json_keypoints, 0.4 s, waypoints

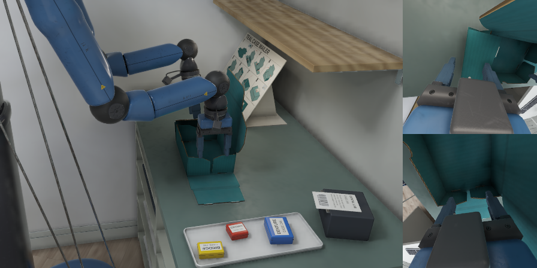R 517 -81 81, 2 0 -100, 100 -4 2, 73. L 522 180 96, 12 -22 -97, -6 -98 21, 66. Base. Camera 160 -1195 735, 24 86 -45, 97 -25 5
{"right": {"points": [515.1, -81.1, 200.8, 470.7, -79.2, 80.0, 563.5, -83.0, 81.6]}, "left": {"points": [508.1, 205.8, 212.7, 519.7, 137.9, 105.4, 524.5, 221.9, 87.3]}, "base": [0.0, 0.0, 0.000]}

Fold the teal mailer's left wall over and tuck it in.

{"right": {"points": [515.7, -82.2, 189.2, 468.8, -80.2, 69.3, 562.3, -84.0, 69.2]}, "left": {"points": [506.9, 168.2, 203.0, 519.9, 100.5, 95.8, 525.0, 184.6, 77.9]}}
